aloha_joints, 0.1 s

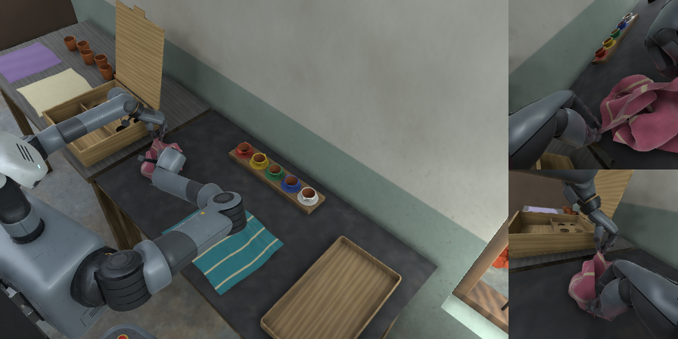R joints 77 31 -92 94 52 -30 79, 555 165 840, -22 38 -90, 88 48 -1, 0, tips 15 38 124, 24 50 125, 6 49 125, -13 47 121. L joints 47 50 -37 73 79 -59 -25, 703 273 841, 0 0 -100, -74 68 0, 0, tips 16 -39 124, 24 -51 125, 6 -48 125, -13 -47 121. Torso joints 599. Base. Camera -137 -661 1945, 59 35 -73, 52 -86 0
[0.819, 0.865, -0.649, 1.268, 1.375, -1.037, -0.432, 0.00, 0.016, -0.039, 0.124, 0.024, -0.051, 0.125, 0.006, -0.048, 0.125, -0.013, -0.047, 0.121, 1.344, 0.548, -1.599, 1.635, 0.908, -0.531, 1.379, 0.00, 0.015, 0.038, 0.124, 0.024, 0.050, 0.125, 0.006, 0.049, 0.125, -0.013, 0.047, 0.121, 0.599, 0.000, 0.000, 0.000]

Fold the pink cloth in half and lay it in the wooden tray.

[0.829, 0.879, -0.640, 1.287, 1.379, -1.058, -0.417, 0.00, 0.020, -0.064, 0.114, 0.023, -0.036, 0.119, 0.006, -0.040, 0.121, -0.013, -0.047, 0.121, 1.366, 0.567, -1.588, 1.662, 0.935, -0.548, 1.374, 0.00, 0.020, 0.061, 0.115, 0.023, 0.036, 0.119, 0.006, 0.041, 0.121, -0.013, 0.047, 0.121, 0.599, 0.000, 0.000, 0.000]
